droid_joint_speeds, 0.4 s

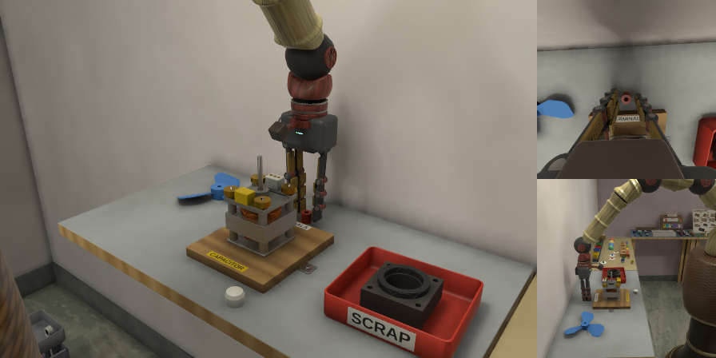R joints -16 48 30 61 0 41 2, 704 195 31, -1 0 -100, 23 -97 0, 33. Torso joints 313. Camera 171 -415 422, 54 75 -38, 80 -59 -1

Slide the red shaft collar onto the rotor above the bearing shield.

[0.00, 0.01, -0.01, -0.01, 0.00, 0.01, 0.00, 0.93, 0.000]
